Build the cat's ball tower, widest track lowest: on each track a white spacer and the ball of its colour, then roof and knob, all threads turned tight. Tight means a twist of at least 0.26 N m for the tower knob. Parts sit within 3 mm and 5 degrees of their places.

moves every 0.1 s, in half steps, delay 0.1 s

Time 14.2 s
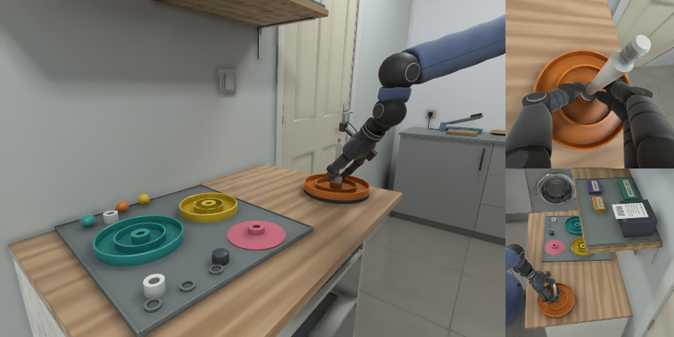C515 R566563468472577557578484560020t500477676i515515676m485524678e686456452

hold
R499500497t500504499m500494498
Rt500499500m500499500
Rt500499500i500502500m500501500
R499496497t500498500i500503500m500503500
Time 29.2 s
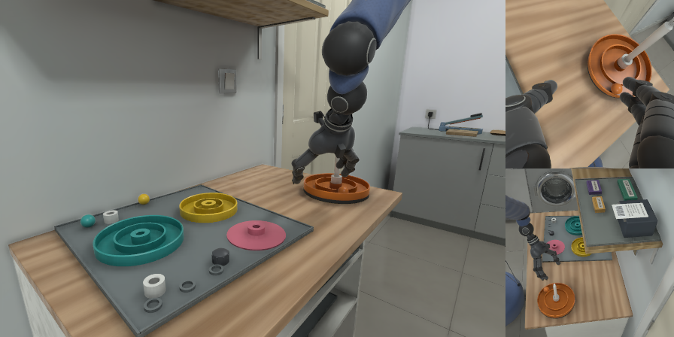C515 R538554435494580560594484530116t500430677i515569678m485569678e599405430

R403498452498470504500e465512498
R401496451498470504500e467514499
R401498451496470503500e470516498
R402496454496470503500e474516502
R403498452498470504500e474520507
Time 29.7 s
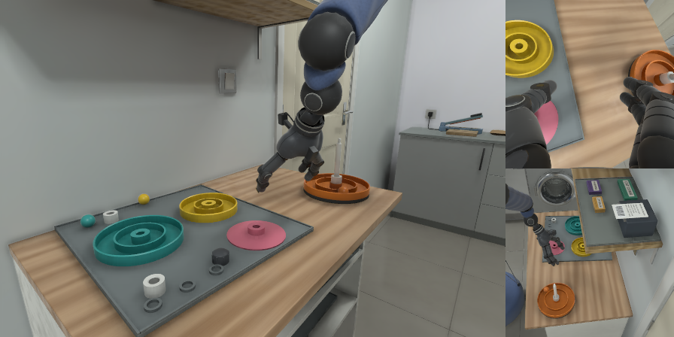C515 R515554424479581555584486552116t500430676i515569678m485569678e587407427

R403498452498470504500e476522508
R402498454498468504500e478522507
R402498454496468503500e480522508
R402498454496470503500e480524508
R402498454495470504500e479528510
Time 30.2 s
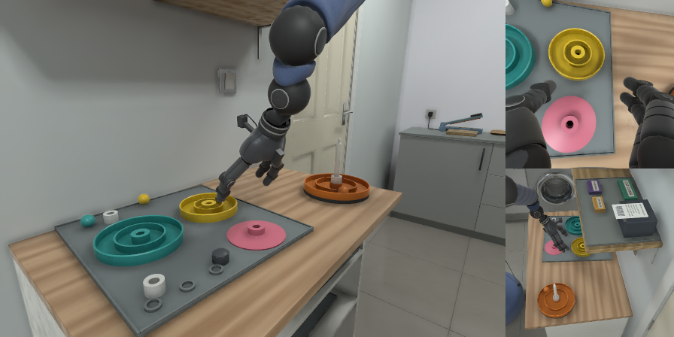C515 R487554411464582545566489574116t500430676i515569678m485569678e579412426

R402498454497470505500
R404496455498470504500
R402496454498470504500
R402496454496470503500e476532508
R403498457496470503500e475532505
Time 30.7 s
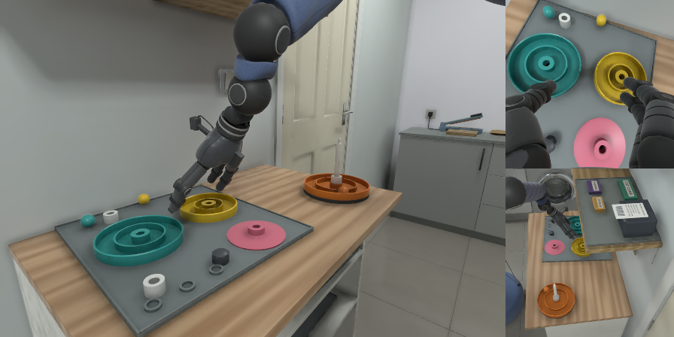C515 R461554399453582532544491589116t500430676i515569678m485569678e570418426

R403498457498472504500e470532502
R406502456498474504500e462536499
R416506461498482504500e459532492
R432512467498490504500
R457520478
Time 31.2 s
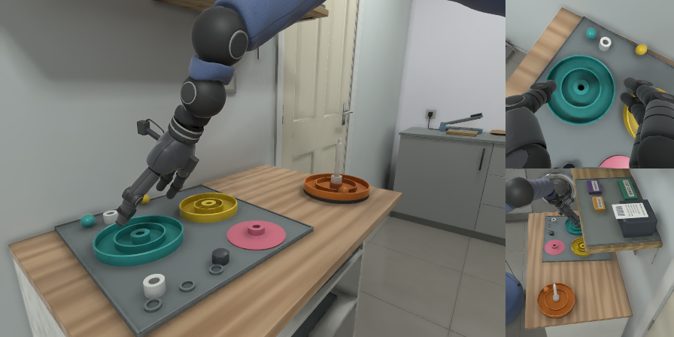C515 R441556389447582523530493595116t500430676i515569678m485569678e559425423

R480522490
R496514498
hold
R501498498
hold
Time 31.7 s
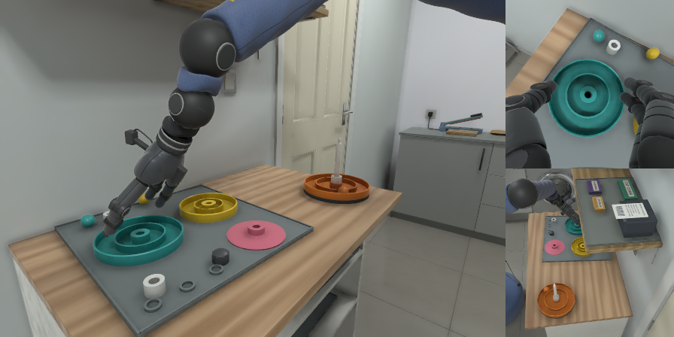C515 R438559388446581522530493595116t500430676i515569678m485569678e557428422

hold
hold
R499498497
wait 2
R499516497
R499534497
R500542496
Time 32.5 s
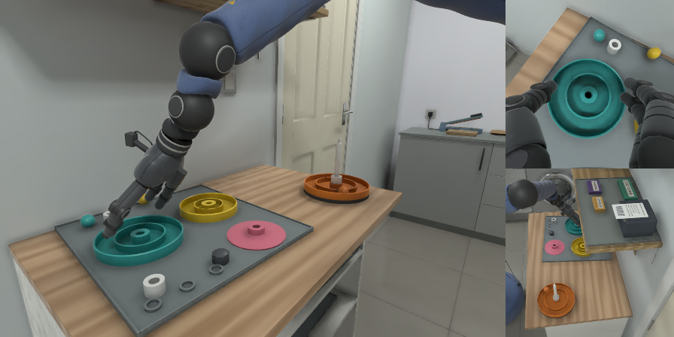C515 R438564388446581522530493595116t500430676i515569678m485569678e555430423

R500538496
R500528496
R500518496
R499508497
hold
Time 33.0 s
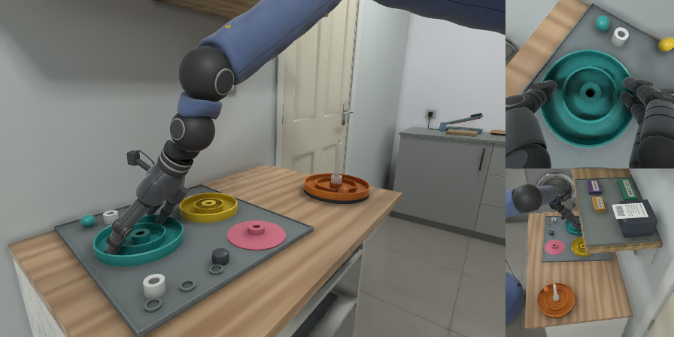C515 R438570388446581522530493595116t500430676i515569678m485569678e553435424

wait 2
Rt500510500i500492500m500492500
Rt500514500i500488500m500489500
Ri500488500m500488500
Ri500488500m500502500
Rt500496500i500500501m500498500
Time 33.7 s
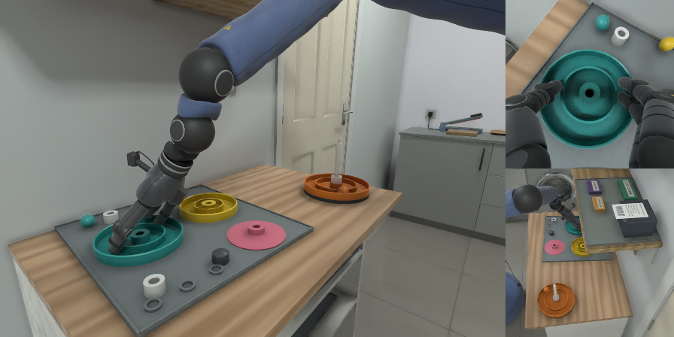C515 R438570388446581522530493595097t500440676i515557678m485562678e553435424

Rt500501501i500499500m500493500
Rt500507501i500496500m500487500
Rt500511500i500493499
Rt500515499i500489499m500484500
Rt500515499i500491499m500483500
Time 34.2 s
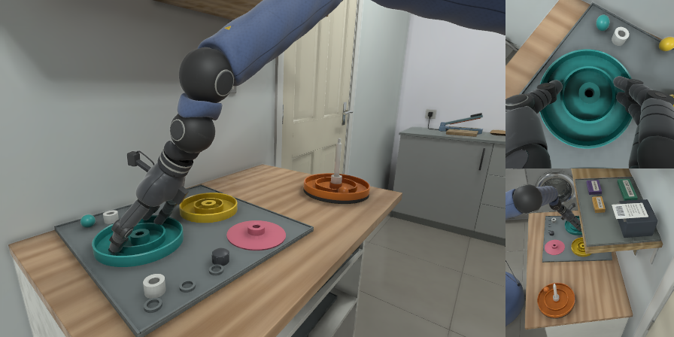C515 R438570388446581522530494595090t500441677i515546678m485561678e553435424

Rt500515499m500482499
Ri500496500m500480499
hold
R501492498
R503478499
R508460502e517472498
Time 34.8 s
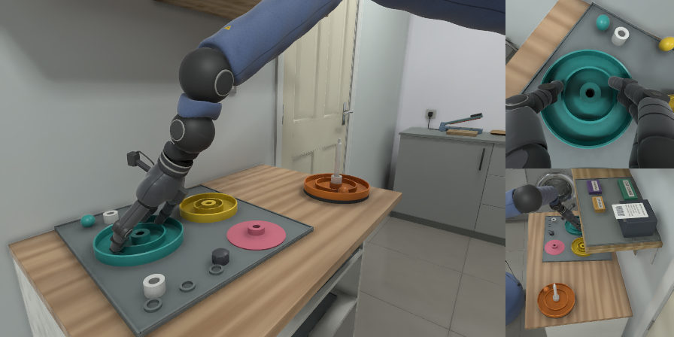C515 R438569388446581522530493595087t500442677i515541677m485562678e554434424

R513442505
R530432516500502500500
R552434529500506500500
R571444541501508498500
R582458551501512498500
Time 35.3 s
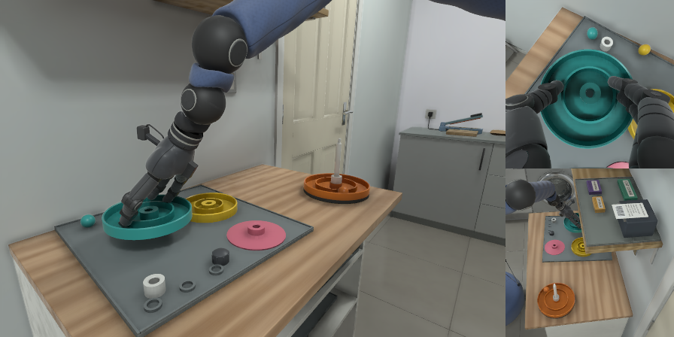C515 R447555393447581524532493594087t500442677i515541677m485562678e567422427

R585466553500516500500e577470526
R587470554500518500500e576470523
R588470552501516498500e576470519
R588468552499516497500e578474518
R588470552499518497500e580478519
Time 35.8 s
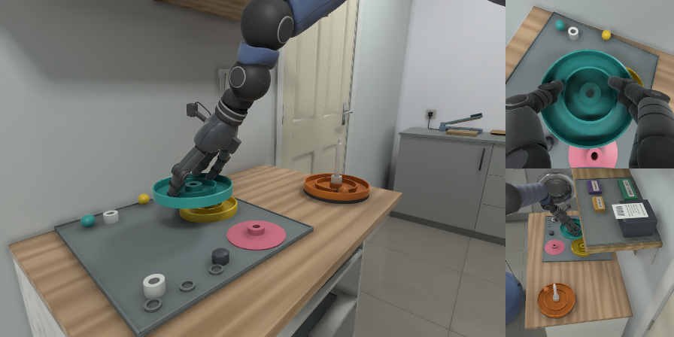C515 R469546407450581530544494590087t500442677i515541677m485562678e588414432

R588468552501518498500e581480517
R588470552501516498500e583480514
R587468554501516498500e587480511
R588468552501518498500e588484512
R588468552501518498500e589488510
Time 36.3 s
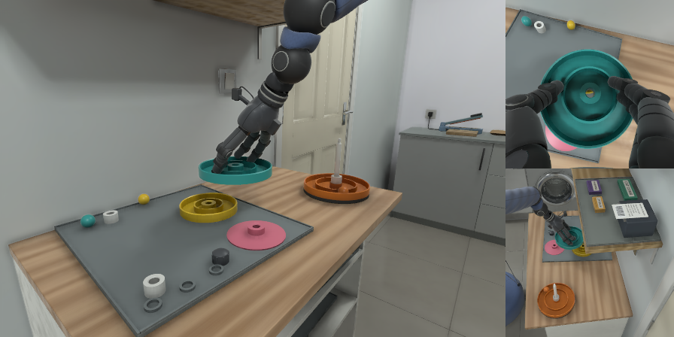C515 R495538424456581538558494581087t500442677i515541677m485562678e611408436

R587468554501518498500e590490508
R587468554501518498500e594492506
R588470552501516498500e595494504
R588470552501516498500e598504506
R588466552501518498500e603532522
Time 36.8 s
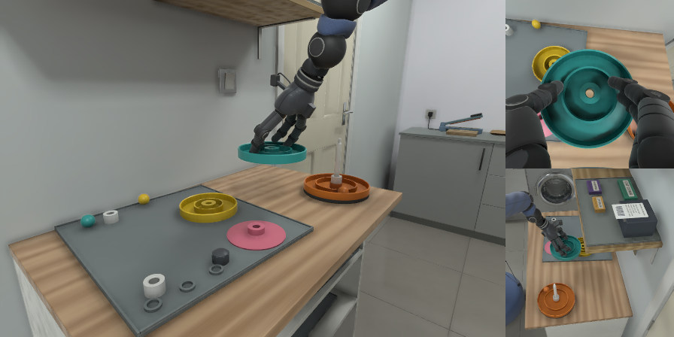C515 R518530438462581544570494572087t500442677i515541677m485562678e636406437

R588470552501518498500
R589472555501518498500
R589476555501518498500
R588480552501518498500e597522496
R590488553501516498500e593526494
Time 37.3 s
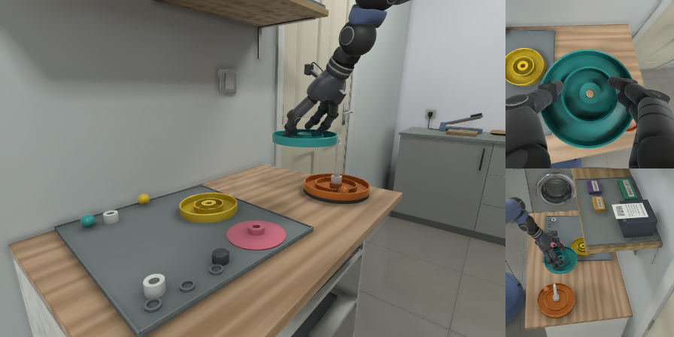C515 R539525452469581549579494561087t500442677i515541677m485562678e663413439

R588494552501514498500e590532495
R581500549501512498500e587538498
R571502541501510498500e579540496
R558500532e568538495
R543498522e554532496
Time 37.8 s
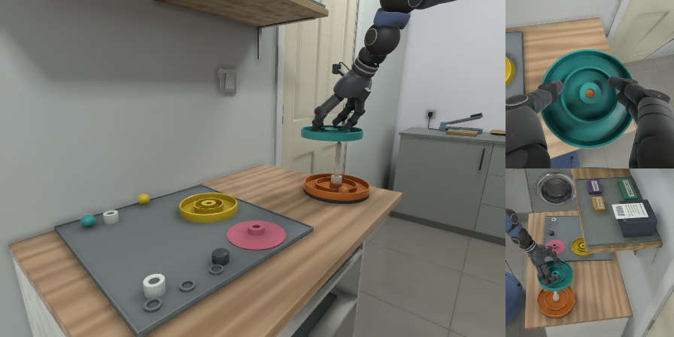C515 R562525466474582552585493553087t500442677i515541677m485562678e684422437

R528496515502502501500e540524496
R514496507e525518499
hold
hold
R499496497
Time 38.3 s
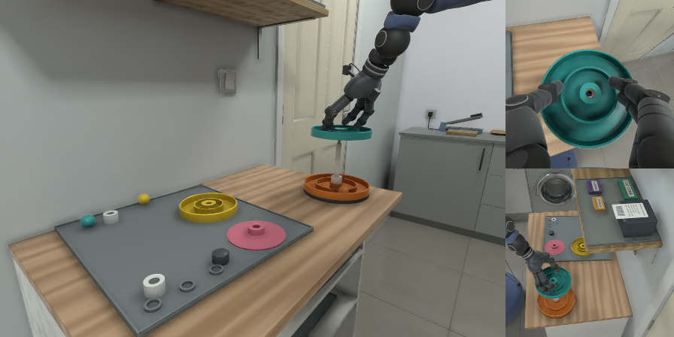C515 R566525468474581552585494552087t500442677i515541677m485562678e689424437

hold
hold
hold
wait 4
R498494495
hold
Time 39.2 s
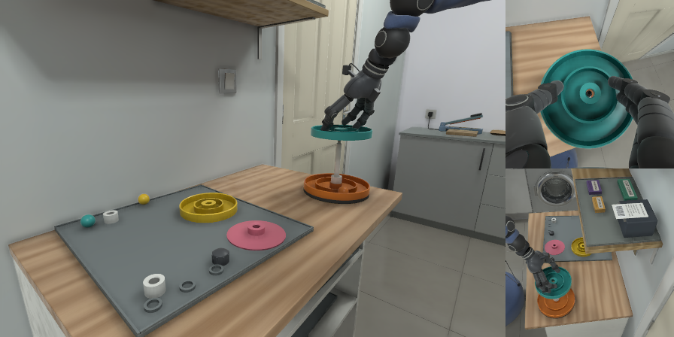C515 R566525469475581552585493552087t500442677i515541677m485562678e689424437

hold
hold
R499502502e505520507
R500508504e507532513
R501510503e508536515
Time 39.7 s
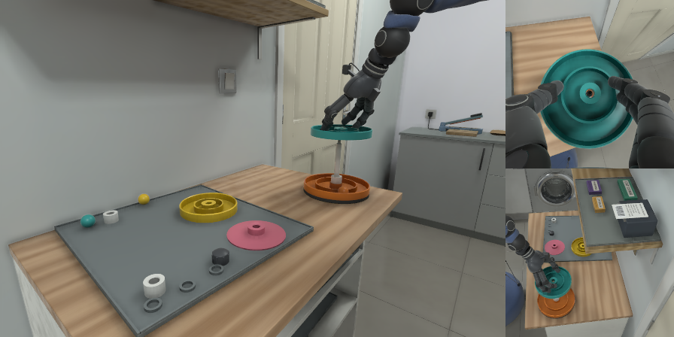C515 R566525469475581552585493552087t500442677i515541677m485562678e689426438

R500508500e509532514
R500510496e506526510
R500516496
R500522496
R499526497
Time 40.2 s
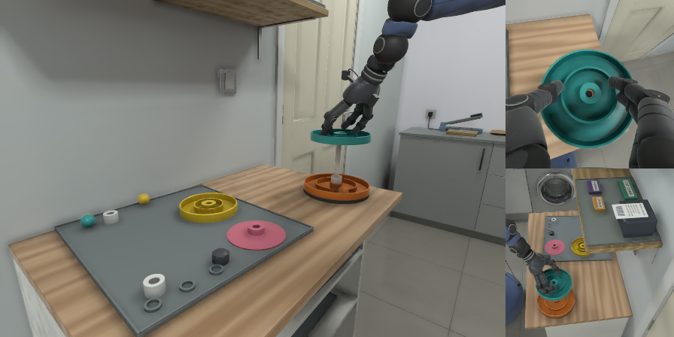C515 R566530469475581552585493552087t500442677i515541677m485562678e689431440

R499534497
R499542497
R500550496
R500556496e501558525
R500560496e498564526
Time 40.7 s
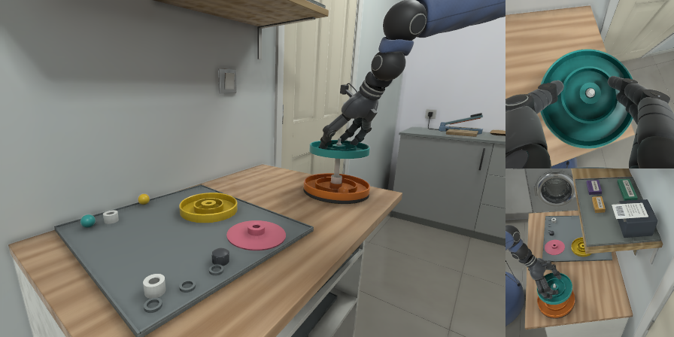C515 R566541469475581552585493552087t500442677i515541677m485562678e687439445

R502560496
R502552496500500500500
R500542496e502544514
R500530496e504548513
R502520496e512540508
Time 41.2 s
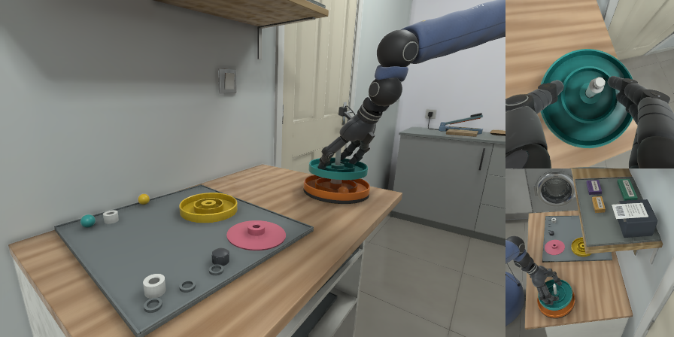C515 R566556469475581552585493552087t500442677i515541677m485562678e685449450

R502508496e514526503
hold
hold
hold
R500498496t500507500m500490500
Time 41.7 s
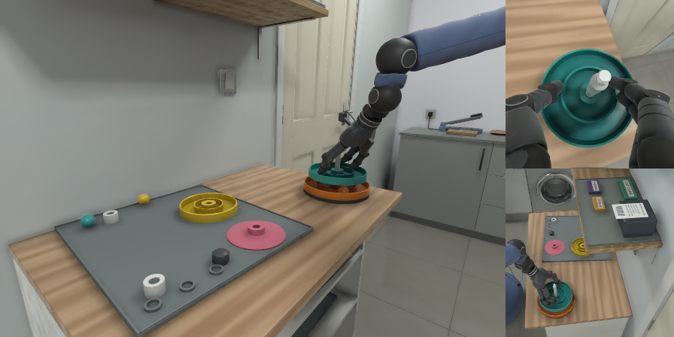C515 R566558469474581552585493552087t500441676i515541677m485562678e686452450

Rt500499500m500499500
Rt500498500i500502500m500501500
Rt500498500i500503500m500502500
R499492497t500497500i500505500m500504500
R499486497t500493500i500513500m500508500
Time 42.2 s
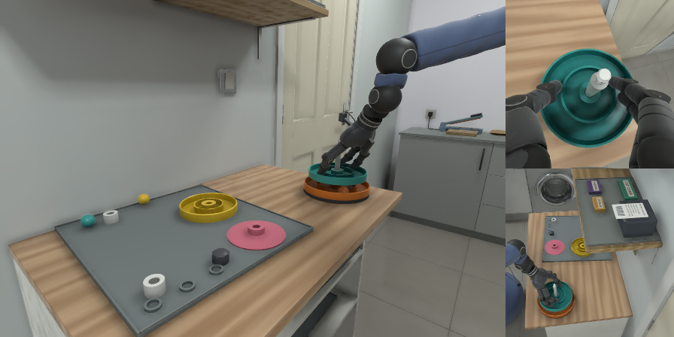C515 R566557469475581552585493552093t500438676i515543677m485564678e686452450

R499470497t500490500i500523500m500509500
R499460497t500495500m500504500
R499468497i500512500m500499500
Ri500505500m500496500
hold
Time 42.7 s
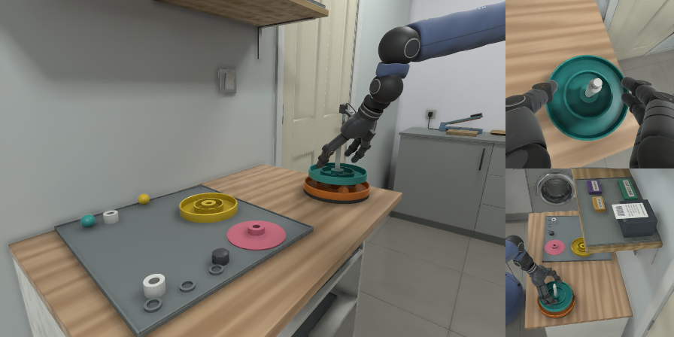C515 R566552469475581552585493552114t500431677i515567678m485569678e687450449

hold
R507488477t500505500i500495500m500495500
R513476453t500512500i500487500m500487500
R498470429501498498500i500487500m500487500e486468497
R472472420501494498500t500507500i500487500m500487500e451456504
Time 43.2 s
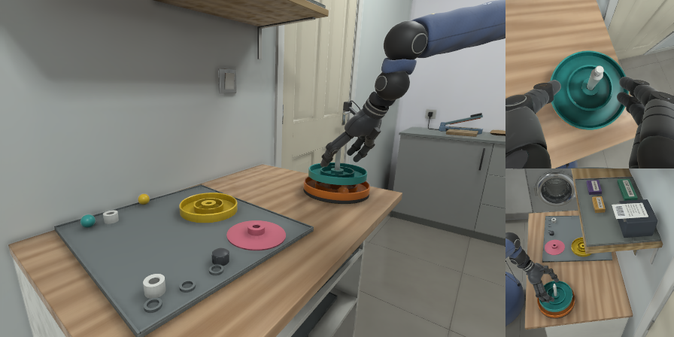C515 R566547459474581552585493553091t500442677i515555678m485556678e686446448

R434482432501488498500t500504500i500488500m500487500e421458513
R407494449501484498500t500504500i500488500m500488500e408474520
R393502463502480501500t500506500i500488500m500488500e404488520
R393504467502478501500t500509500i500488500m500488500e414498518
R395502468502476501500t500512500i500495500m500490500e422500516
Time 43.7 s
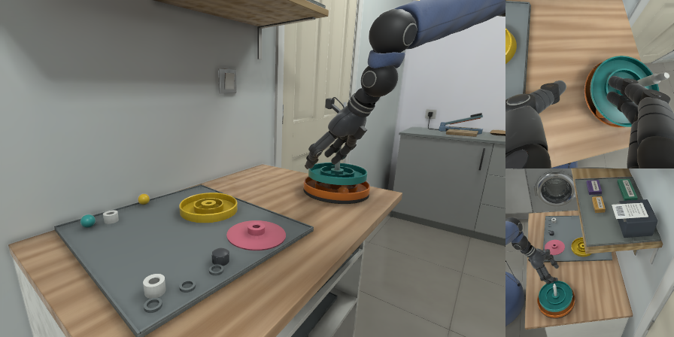C515 R545547449468581549577492564067t500449677i515539678m485540678e660437452

R392502469504476502500t500512500i500495500m500495500e423506514
R392502469504478502500t500512500m500497500e426510513
R392504469502478501500t500501500i500497500m500497500e428514512
R391502471501476503500t500505499i500493499m500493499e433514508
R391504471503476504500t500502500i500499500m500499500
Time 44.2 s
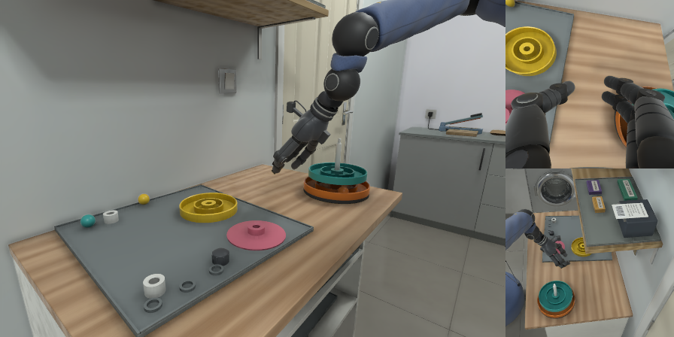C515 R516549441458580544562490578048t500461677i515533678m485532678e637437455

R393502472503476504500t500508498i500497499m500497499
R393502472504478502500t500502500i500502500m500503500
R393502472504478502500m500503501e431520503
R392504469504476502500i500502501e435520500
R393502472504476502500e437524499
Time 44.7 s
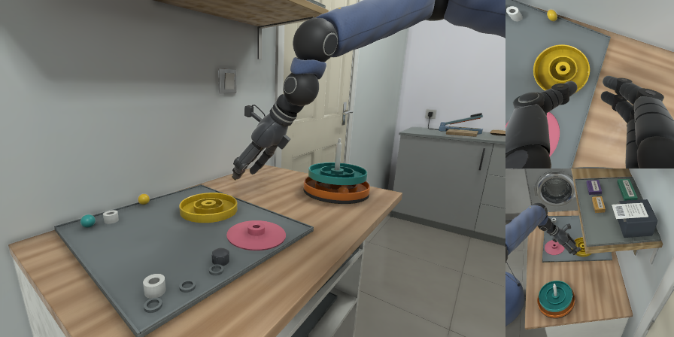C515 R488550434450579536545488588044t500466676i515533678m485533678e616440454

R393504472501478503500e437528499
R393502472501478503500e438526497
R393504472503478504500e437528495
R393502472504476502500
R393502472504476502500
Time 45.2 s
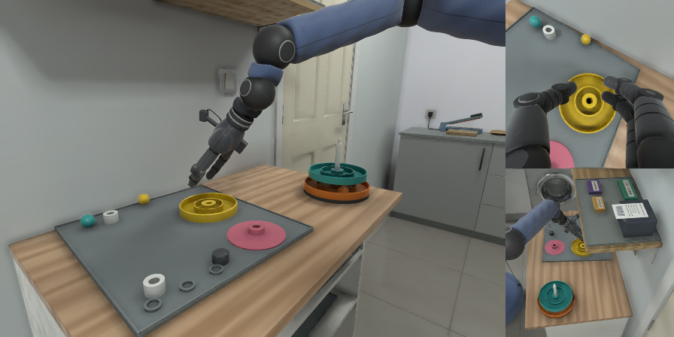C515 R457552425443578526525486596045t500466676i515533678m485533678e597445452

R393502472504478502500
R394504474503478504500
R394502474503478504500e433524481
R394502474504478502500
R393502472504480502500
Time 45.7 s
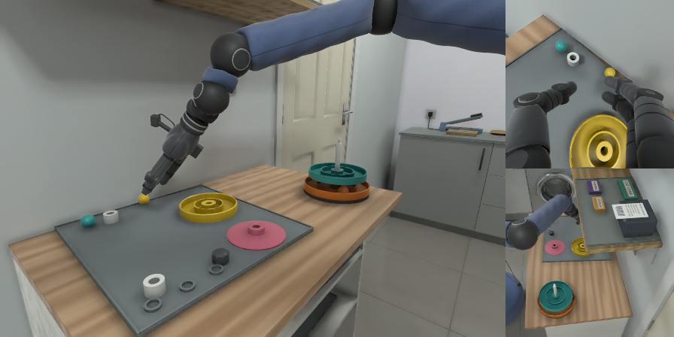C515 R429554418439577516506484599045t500466676i515533678m485533678e577450446

R395506473501484503500
R408512477501488503500
R426514482
R455520488
R480522494
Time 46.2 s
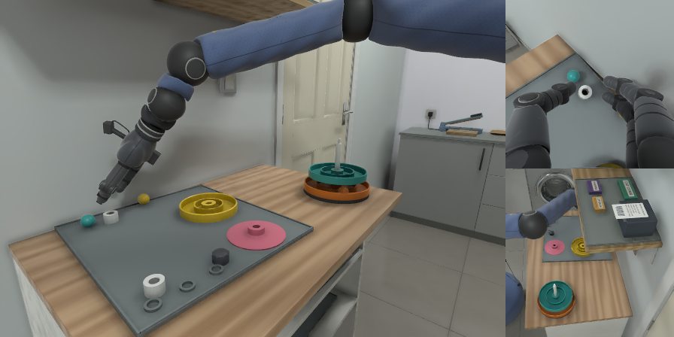C515 R410558413438577512499484599045t500466676i515533678m485533678e561456439

R496514500
hold
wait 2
R499498497
hold
hold
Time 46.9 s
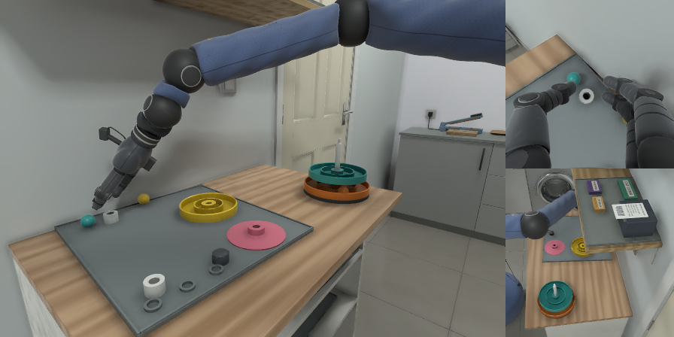C515 R410560413437577512500484599045t500466676i515533678m485533678e560458439

R501498498
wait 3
R499516497
R501534498
R502542496
R501536498
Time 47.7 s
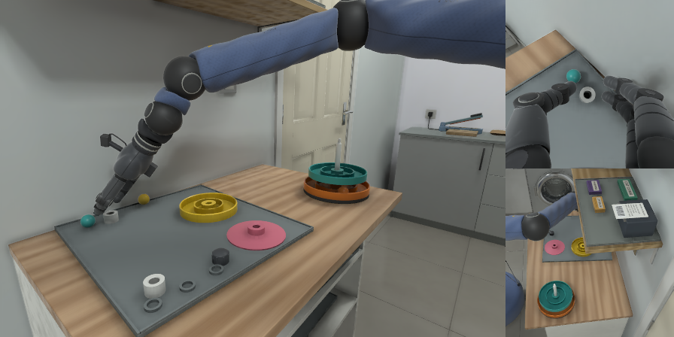C515 R410567413437577512500484599045t500466676i515533678m485533678e560461439

R499528497
R500520496
hold
hold
hold
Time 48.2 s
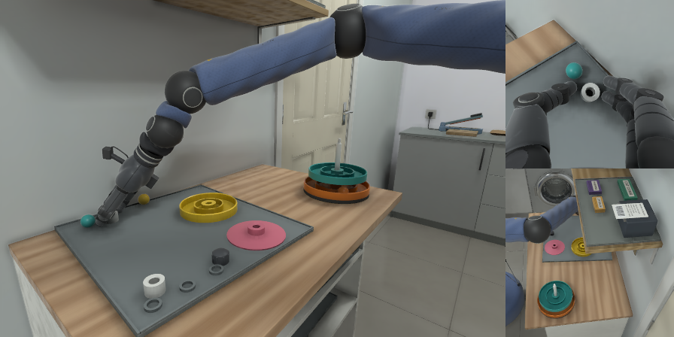C515 R410570413437577512500484599045t500466676i515533678m485533678e559464440

hold
Rt500503501i500496500m500495500
Rt500511501i500488500m500487500
Rt500512500i500488500m500487500
Rt500502499i500498499m500498499
Rt500504498i500497499m500496498
Rt500508497i500495498m500493497
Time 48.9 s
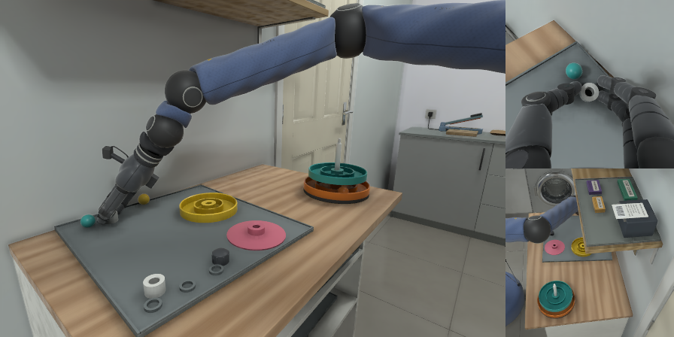C515 R410570413437577512500484599028t500473677i515524678m485525678e559464440

Rt500510497i500493498m500492498
Rm500492498
Rm500490498
hold
Ri500499500m500489497
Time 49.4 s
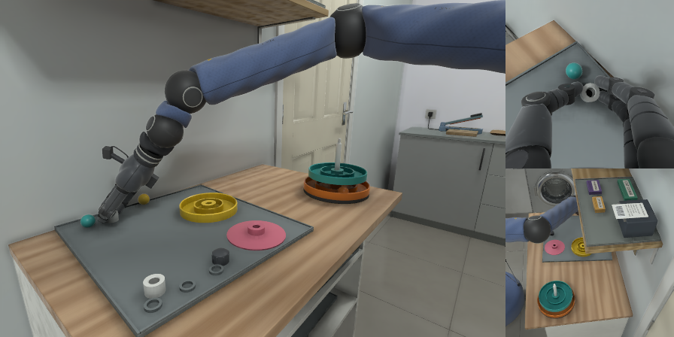C515 R410570413437577512500484599021t500477675i515517676m485525678e559464440

R501496498
R501486498
R504470500
R512450502
R524438506
